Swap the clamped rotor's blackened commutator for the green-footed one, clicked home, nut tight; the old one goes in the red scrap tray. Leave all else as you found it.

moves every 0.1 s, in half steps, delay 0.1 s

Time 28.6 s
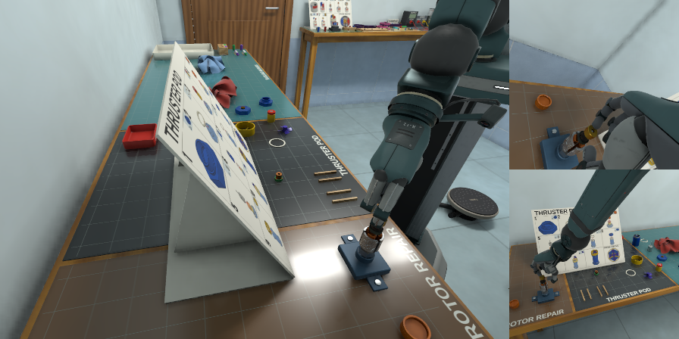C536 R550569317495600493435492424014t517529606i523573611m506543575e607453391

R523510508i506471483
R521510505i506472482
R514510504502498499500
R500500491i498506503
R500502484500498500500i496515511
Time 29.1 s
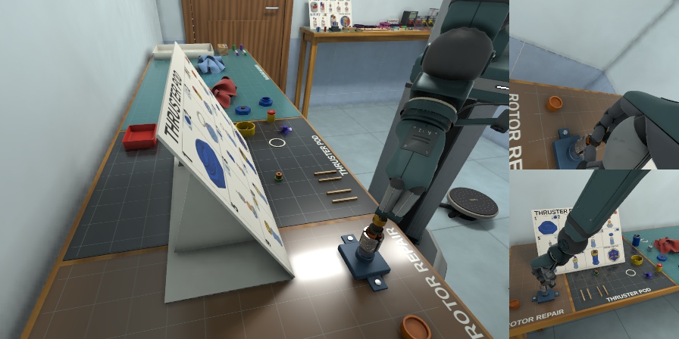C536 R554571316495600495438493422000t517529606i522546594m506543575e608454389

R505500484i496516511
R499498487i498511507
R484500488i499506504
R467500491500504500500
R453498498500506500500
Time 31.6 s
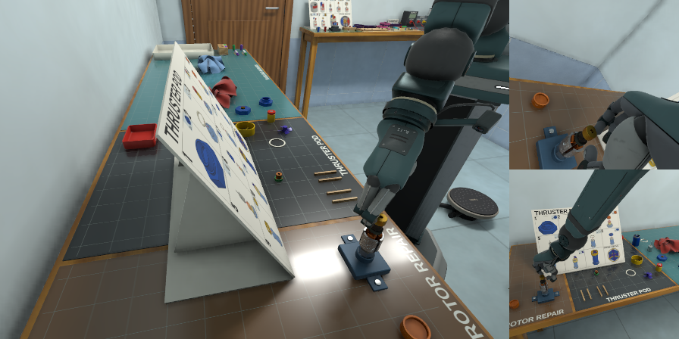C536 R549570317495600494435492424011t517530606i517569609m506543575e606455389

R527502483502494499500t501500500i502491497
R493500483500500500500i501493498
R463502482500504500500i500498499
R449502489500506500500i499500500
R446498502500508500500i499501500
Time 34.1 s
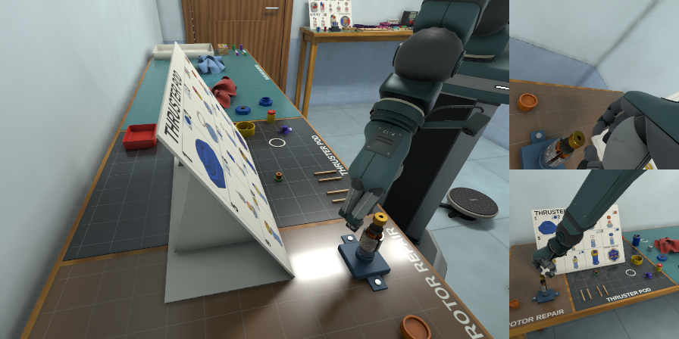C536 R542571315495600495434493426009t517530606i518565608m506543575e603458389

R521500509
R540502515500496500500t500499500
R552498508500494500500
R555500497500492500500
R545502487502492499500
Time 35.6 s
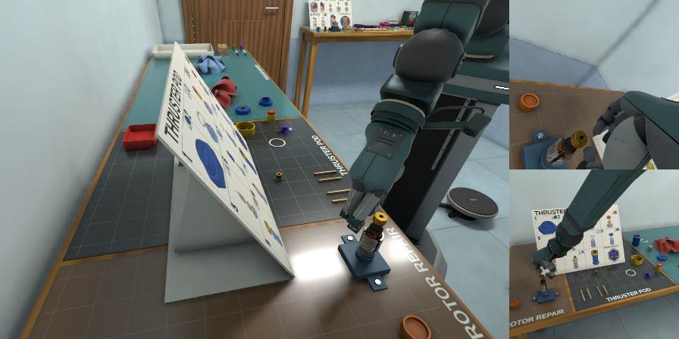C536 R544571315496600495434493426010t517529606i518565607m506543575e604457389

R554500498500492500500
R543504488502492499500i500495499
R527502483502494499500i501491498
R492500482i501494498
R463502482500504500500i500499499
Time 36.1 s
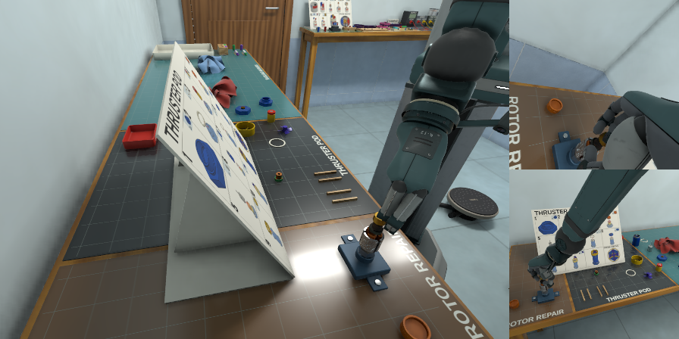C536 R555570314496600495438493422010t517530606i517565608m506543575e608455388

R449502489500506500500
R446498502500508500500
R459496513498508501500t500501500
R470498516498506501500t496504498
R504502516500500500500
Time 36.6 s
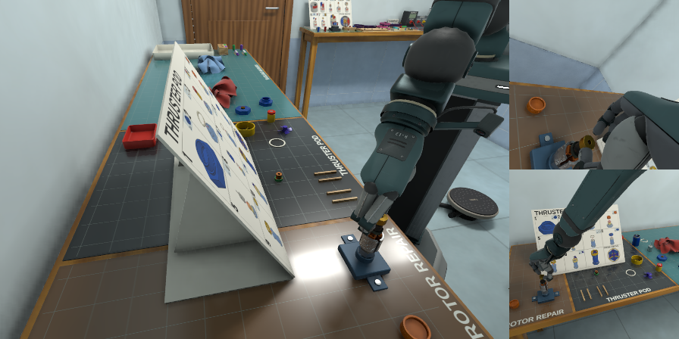C536 R544570314495600495434493425012t519527608i518564607m506543575e604458388

R537500518
R553496510500494500500
R554500498502492499500t500499500
R543504488502492499500i501496499
R527502483502494499500i501491498
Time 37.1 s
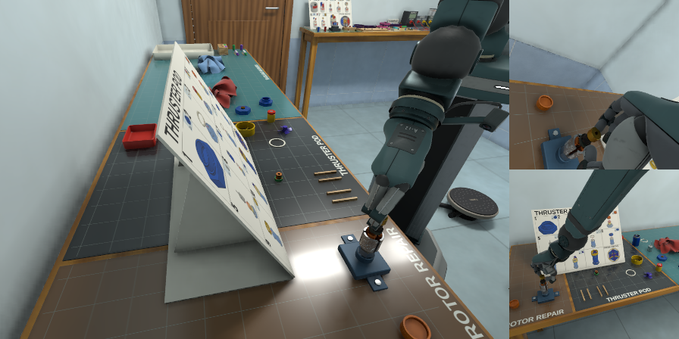C536 R551570316495600494436493423013t517530606i516572610m506543575e607454389

R494500481500498500500i501492498
R463502482500502500500i500498499
R448502492500506500500
R446498502500508500500i500501500
R459498513498508501500t500502500
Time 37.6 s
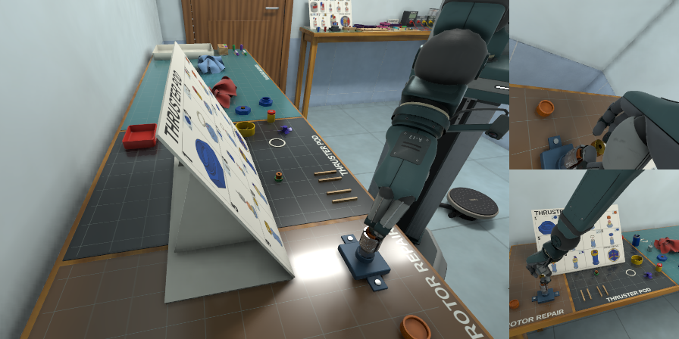C536 R548571312496600495437494423011t518528606i518564607m506543575e605458387

R472498515498506501500
R506502515t499504498
R537498518500498500500
R554496511500494500500t500501500
R555500500500492500500t500499500
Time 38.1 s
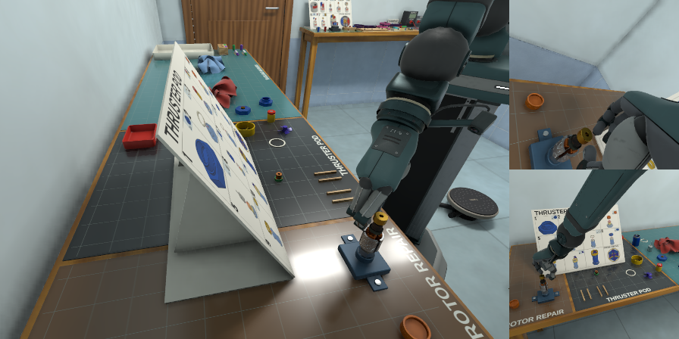C536 R546570316495600495434493425009t517530606i518564607m506543575e605456389

R543504488502492499500
R527504483502494499500t500499500i501490497
R492502482500498500500i501493498
R463500482500502500500i500499500
R449500489500506500500
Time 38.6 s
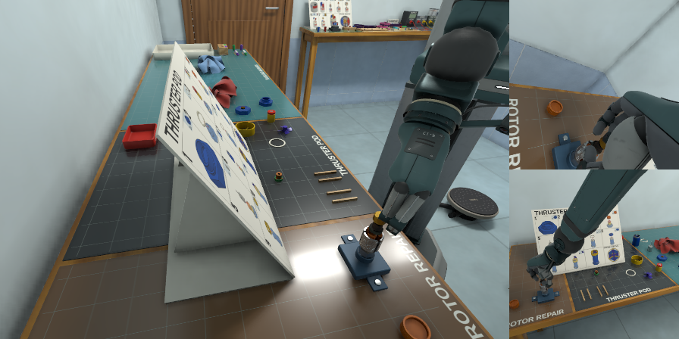C536 R553570313496600495438493422010t517529606i518564607m506543575e608455388

R446500502500508500500
R459500513498508501500
R472500515t498504498
R507502517t500503498
R538498520500498500500t500501500
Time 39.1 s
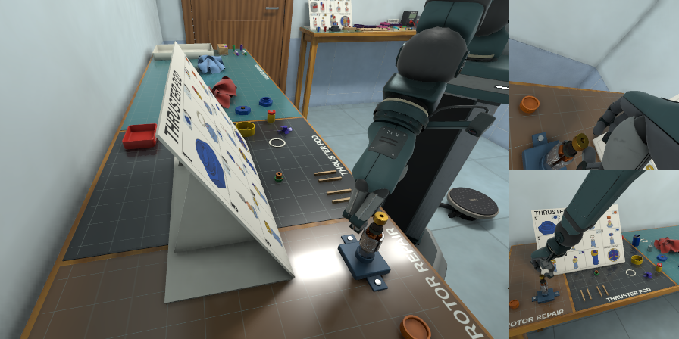C536 R543571314495600494434493425010t517529607i518564608m506543575e603458388

R551496511500494500500
R554500498502492499500
R543504488502492499500
R526504486502494499500i501491497
R489500481500498500500
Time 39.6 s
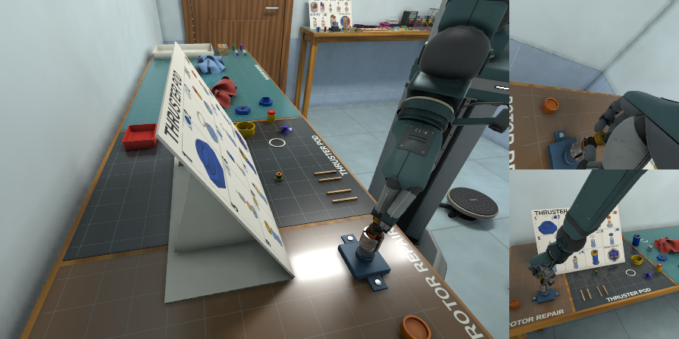C536 R554570315496600495438493422011t517530606i517568609m506543575e608454389

R462500480500504500500i500499500
R449500489500506500500
R447498504500508500500
R459498513498508501500
R474500514498506501500
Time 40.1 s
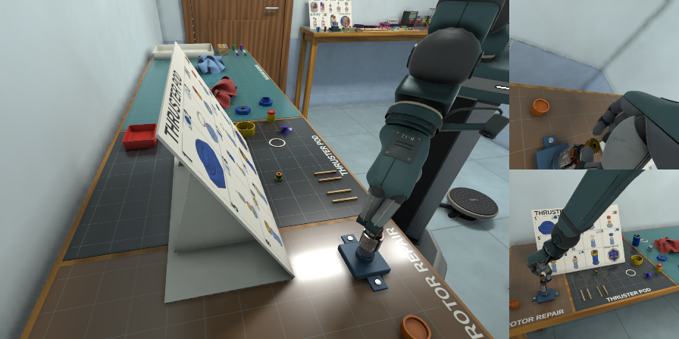C536 R546570313496600496435494424013t520526608i518564608m506543575e604458388

R507504517500500500500t500503498
R538498520t500501499
R551496511500494500500
R554500498502492499500
R543504488502492499500
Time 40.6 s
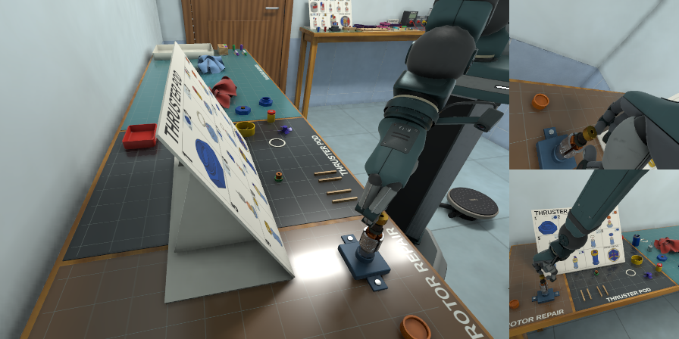C536 R549570317495600494435492424011t517530606i517568609m506543575e606455390

R526504486i501491497
R492498486i501496498
R469498490500502500500i500499499
R470500500500504500500i500501500
R480498509500504500500
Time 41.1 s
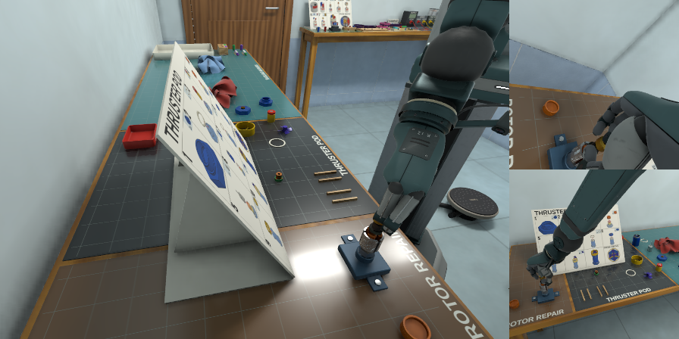C536 R552570313496600495438493422009t517530606i518564607m506543575e607456388

R489498509
hold
hold
R500500500
Rt500504500i500495500
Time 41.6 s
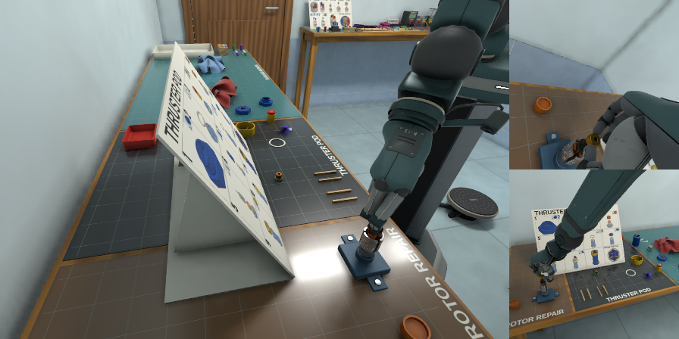C536 R549570314495600495436493423009t517530606i518565607m506543575e606456389

hold
Rt500504500
Ri500501500
Rt500498500i500498499
Rt501500499i501496498m500500498
Rt500502498i501493497m500500497
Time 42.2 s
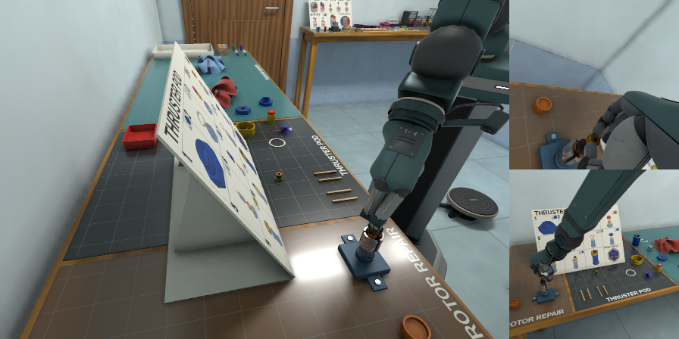C536 R549570314495600495436493423006t517533606i518563608m506543575e606456389

Rt500504498m500500497
Ri501494498m500500497
Rt500504499i501494498m500500497
Rm500500497
Rm500500497
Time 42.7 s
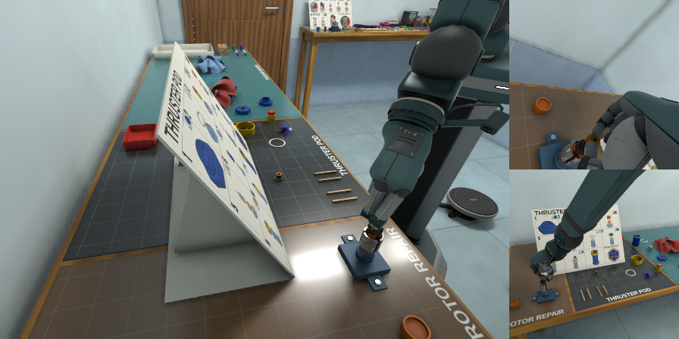C536 R549570314495600495436493423004t518534606i518561608m506543570e606456389

Ri501493497m500500497
R501498502m500500497
R500480504m500500497
R497462511500502500500m500500497
R479462541498508501500m500501498
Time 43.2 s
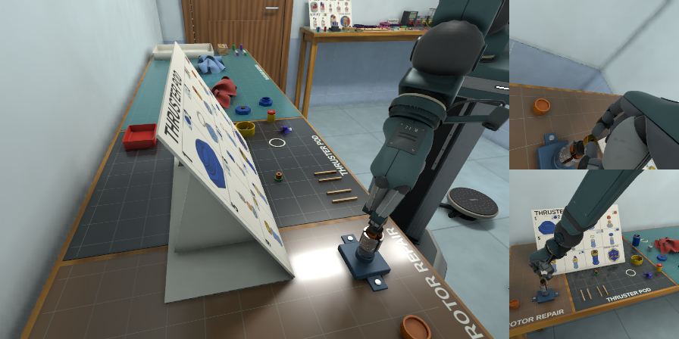C536 R548568315495600495436493423002t518535605i518559608m506543565e606455389

R462476571500514500500t501503499i501497499m500501498
R451492586500518500500i500498500m500501499
R458500573500516500500t500501502i500498503m500499511
R477502538t499501502
Rt499502502i500497502
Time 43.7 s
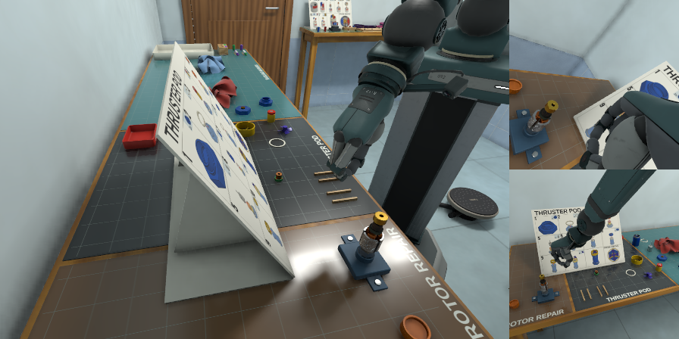C536 R539563332495600495427493432000t518538605i519553607m506543568e605449398

Rt499504501
R500500500t500499500i500503499
Rt500489501i498512499
hold
Ri499509500
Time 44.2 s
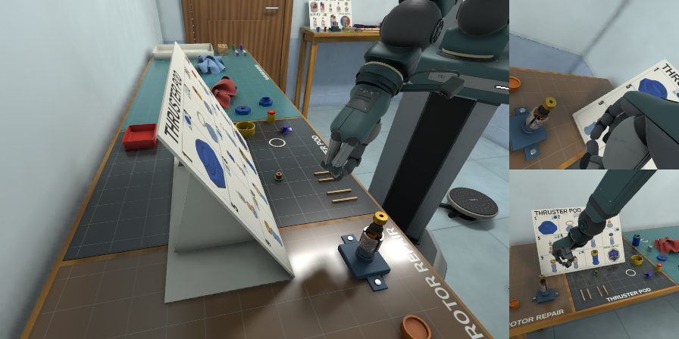C536 R539564332495600495427493432002t517535607i518559608m506543574e605450399

Rt500497499
Ri500501500
hold
R504502491500498500500
R509506479500496500500
R515512469500494500500
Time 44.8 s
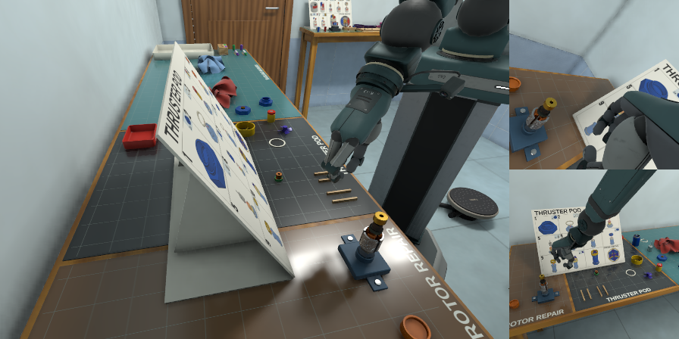C536 R539564331495600495427493432010t517529606i518565608m506543574e605450398

R517514461500492500500
R519514455500492500500
R521516454500492500500
R517518468500494500500
R516520487
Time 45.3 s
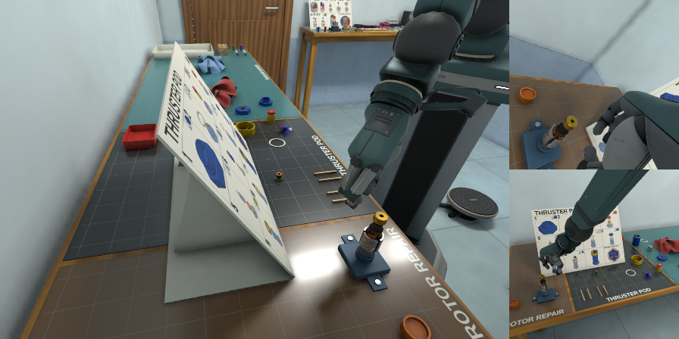C536 R544567321495600495432493427010t517529606i518565608m506543574e605454392

R511512487498498501500
R504506475498496501500
R505502459500494500500
R512500448500492500500
R520498457500492500500
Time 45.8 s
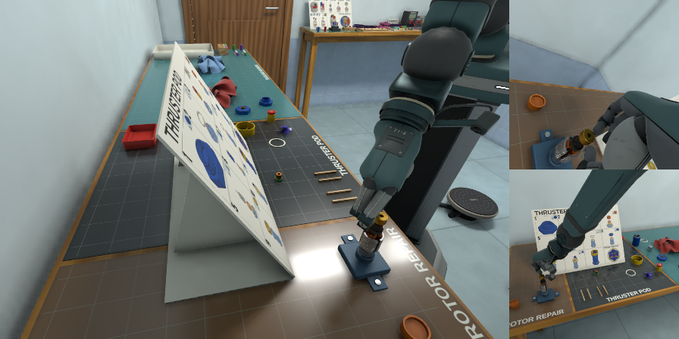C536 R546571314495600495435493424010t517529606i518565608m506543574e605457388

R519496469
R517502502t500503498
R515498535500502500500t500501500
R504498553500506500500
R490500556500508500500
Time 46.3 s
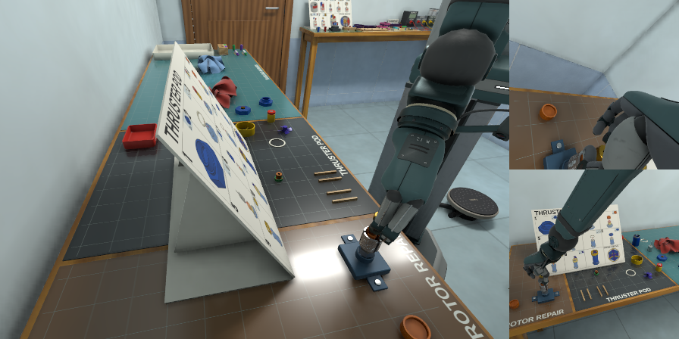C536 R551570312496600495438493422009t518530606i518565608m506543574e607456387

R481502545500508500500
R479504532502506499500i500492498
R479500507500504500500i501492497
R477500483i500497499
R479502478i500500499
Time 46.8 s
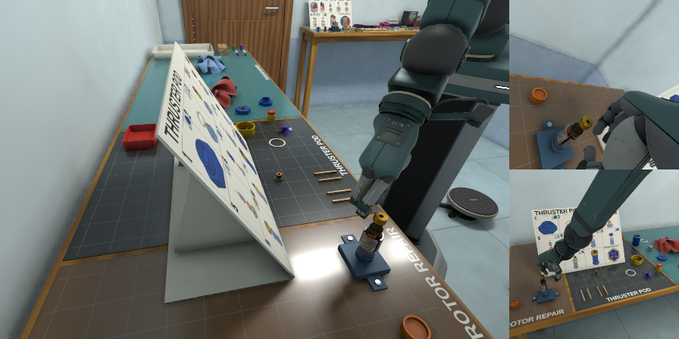C536 R547570320495600494433493426009t518529607i518564608m506543574e605455391

R486500483i500501501
R502498492500498500500
R523500501500496500500
R542500502500494500500
R554500498500492500500
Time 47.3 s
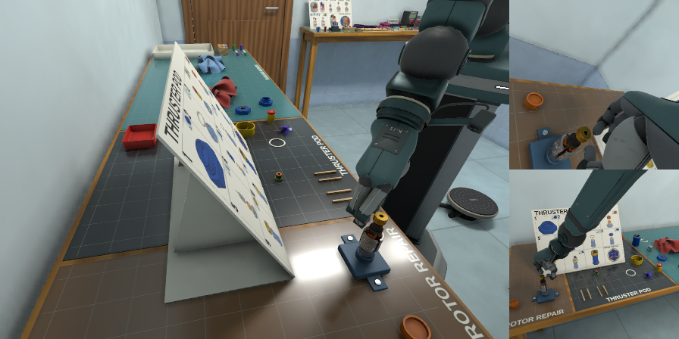C536 R546570317495600495434493425009t517530607i518565608m506543574e605456389

R547500490500492500500i500498499
R533502484502494499500i501492497
R504502482i501491496
R471500480500502500500i500498499
R449502487500506500500
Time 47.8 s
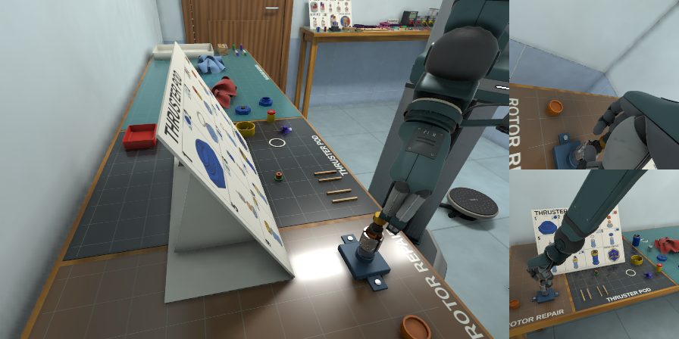C536 R554570314496600495438493422010t518529607i518564608m506543574e608455388

R443500500500508500500
R456498511498508501500
R466498517498506501500t496504498
R494502515t497505497
R531500519500498500500
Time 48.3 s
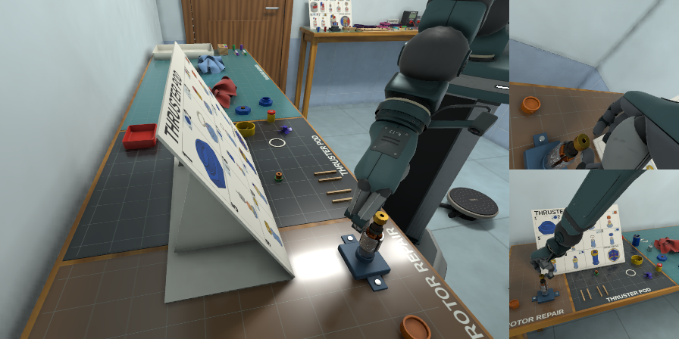C536 R543570314495600494434493425011t518528607i518564607m506543574e603458388

R551496513500494500500t500501500
R556500501500492500500t501500500
R544502489500492500500
R533504486502494499500
R502500483i501494498
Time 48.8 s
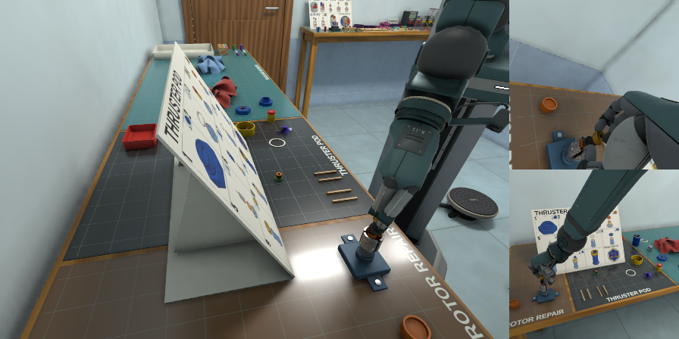C536 R553570315495600494437493422011t517530606i517569609m506543574e608454389

R469500481500502500500i500498500
R451502486500506500500i500500501
R444500499500508500500i500501500
R456498511500508500500
R466498517498506501500t496502499
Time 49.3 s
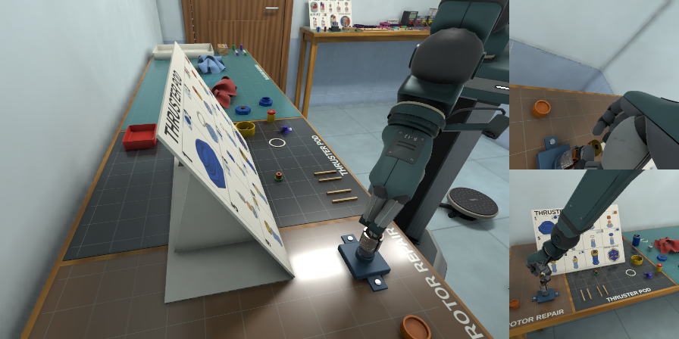C536 R547571312496600495436494424012t521527607i518564608m506543574e605458387

R492502514t497504498
R530502518500498500500
R551496513500494500500
R557500503500492500500t501500500
R545502491500492500500
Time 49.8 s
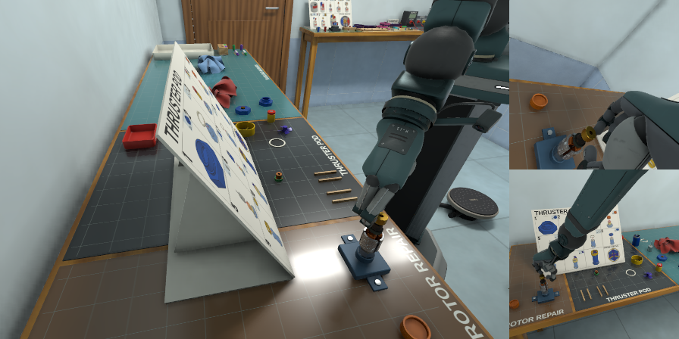C536 R549570317495600494435493424010t517530606i517567608m506543574e606455389

R533504484502494499500i501492498
R501500481i501493498
R469500481500502500500i500498500
R450502489500506500500
R444500499500508500500i500501500
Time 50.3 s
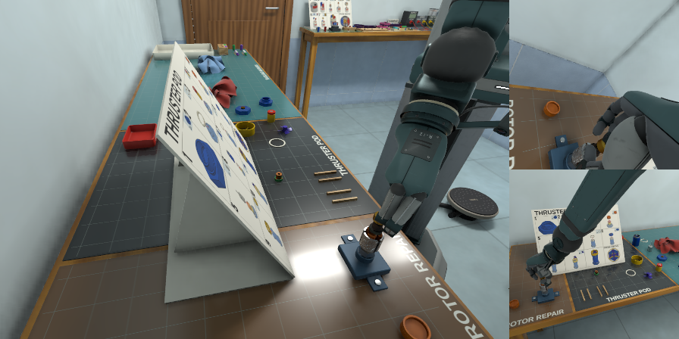C536 R552570312496600495438493422009t518530606i518563607m506543574e607456388

R456498511500508500500i500501500
R467498516498506501500t497503499
R492502511t497504497
R526498513500498500500t499502499
R535494506500496500500t499500500
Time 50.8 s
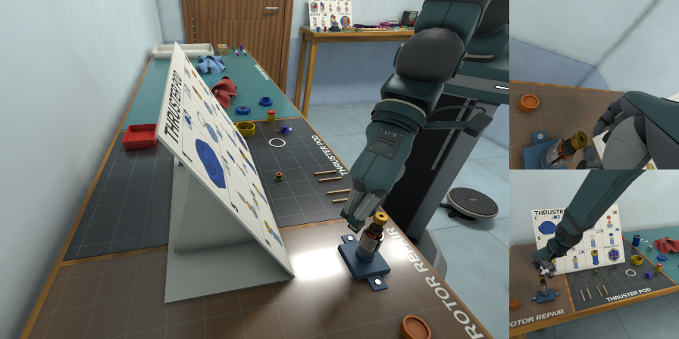C536 R543571315496600495434493426010t518529606i518564607m506543574e603458389

R524498494500496500500t501500500
R510502490500496500500
hold
Rt500499500
hold
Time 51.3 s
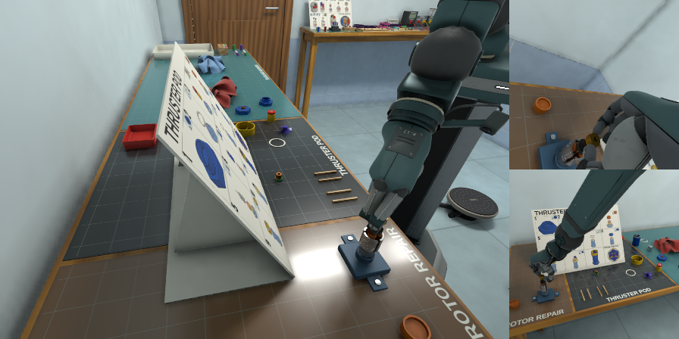C536 R549570314495600494436493423009t518530606i518564607m506543574e606456389

Rt500502500i500498500
Rt500504500i500495500
hold
R500500500t500503500i500501500
Ri500501500
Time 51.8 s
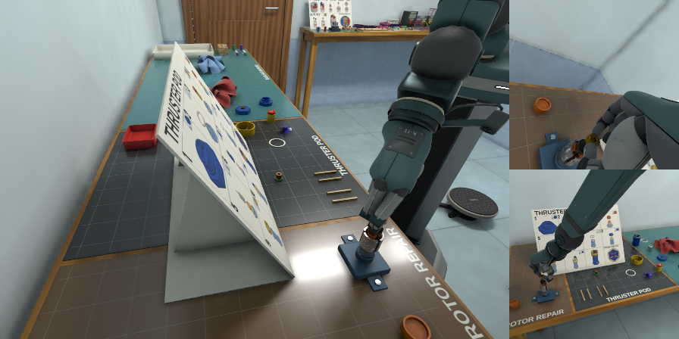C536 R549570314495600494436493424005t518533606i518562608m506543574e606456389

hold
Rt500498500i501496499m500500499
Rt500500499i501494498m500500497
Rt500503498i501493497
R500492500m500500497
R501482502t501504499i501494498m500500497
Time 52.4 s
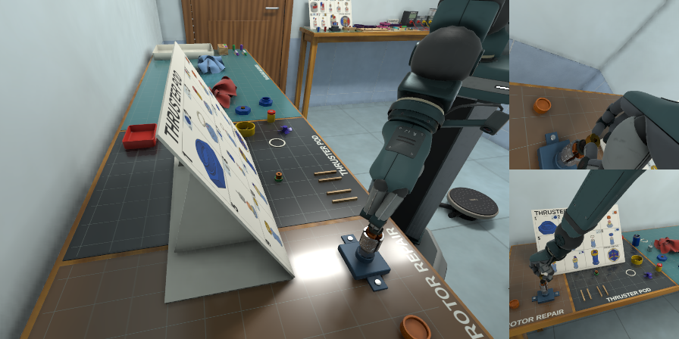C536 R549570314495600494436493424004t518533606i518561607m506543572e606456389

R501476502m500500497
R500478500t501505498m500500497
R500486500i501494498m500500497
Rt500506497m500500497
hold
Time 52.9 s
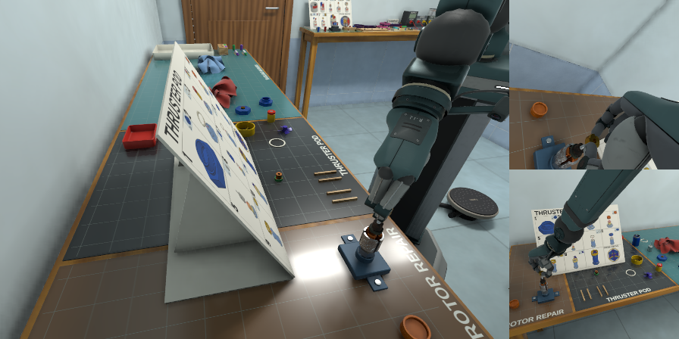C536 R549565314495600494436493424004t518533606i518560608m506543568e607454390

Ri501494497m500500497
hold
R494500510500502500500
R485500527500506500500m500501499
R473498547500510500500
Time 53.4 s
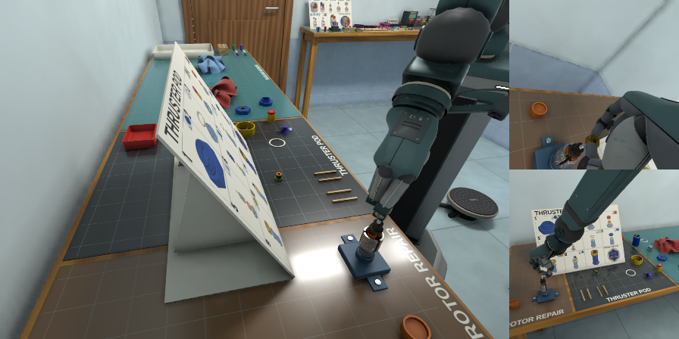C536 R548565315495600495436493424004t518533606i518560608m507543564e607453391

R463500566500512500500
R457506579500516500500
R454512582500518500500
R458530578502516499500
R462550569502514499500
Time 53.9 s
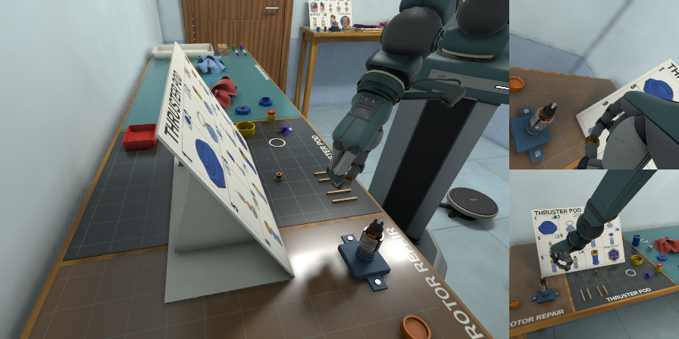C536 R539566333495600495426493433004t518533606i518560608m506544563e604451398

R472572545500510500500
R485586522
R494582510
R499568503
R500550500
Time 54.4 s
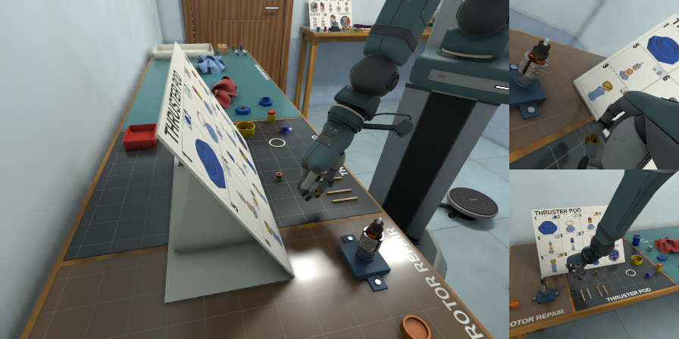C536 R533586343495600496421493439004t518533606i518560608m506544563e593461395

R500532500
R501516502
hold
hold
Rt500505498m500501499
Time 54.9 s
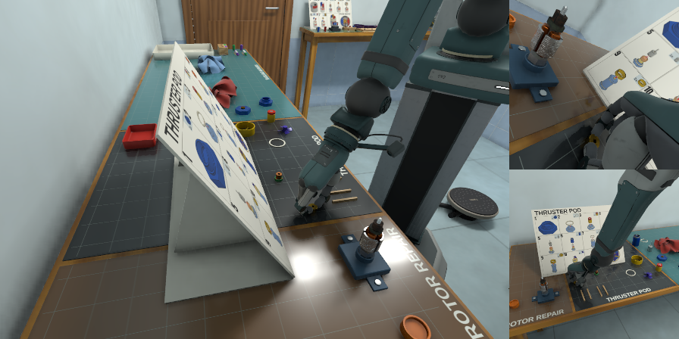C536 R533594343495600496421493439004t518533606i518560608m506544563e590467393

R500500500500500500500t500502499i500497499m500501500
Rt500499500i500501500m500499500
Rt500497500i500503500m500499501
Rt500495500i500505500
Rt499492500i499509499m500500504
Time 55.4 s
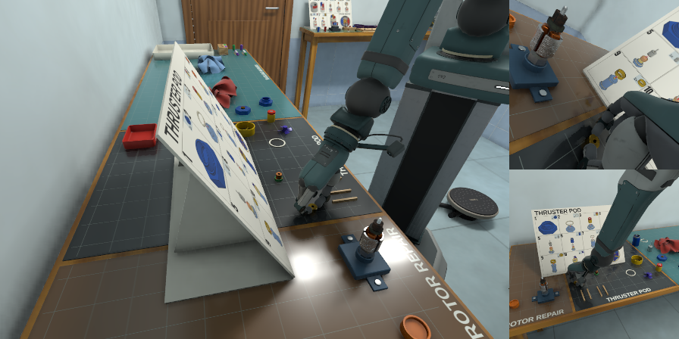C536 R533594343495600496421493439007t518531606i518562608m507544563e590467393

Rt500495500i499506499m500500506
Rm500499507
Rm500500506
R500486500m500500505
R500464500
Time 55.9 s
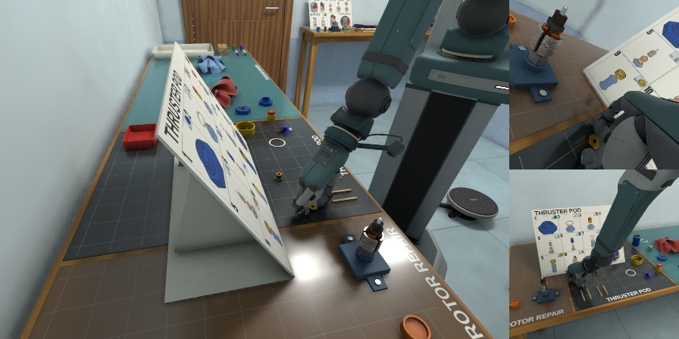C536 R533593343495600496421493439016t518525606i517569607m506543571e590467393

R500438500
R503416496
R507404484500496500500
R516406471500492500500
R527424449502488499500
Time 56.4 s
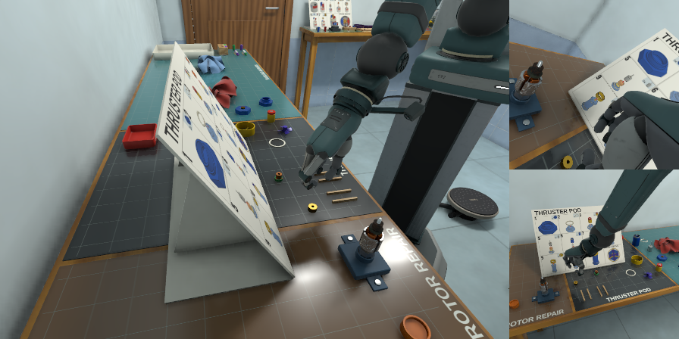C536 R534573341494600495423493437016t518525606i517569607m506544574e598455398

R538448429500486500500
R547472415500484500500
R550490409500482500500
R542516420500484500500
R533542440500488500500
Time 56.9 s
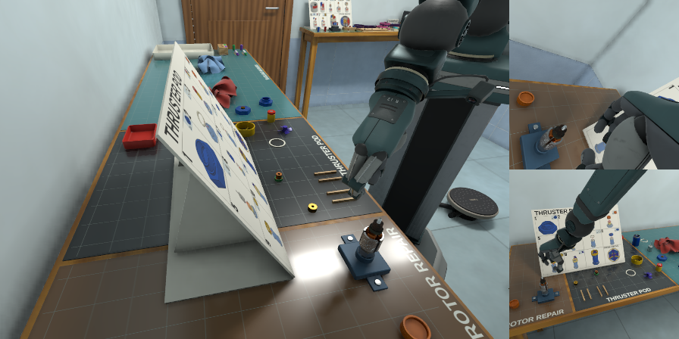C536 R545563320495600495433493426016t518525606i517569607m506544574e607451395

R521550463
R510546485
R504528498
R502510499500500500500
hold
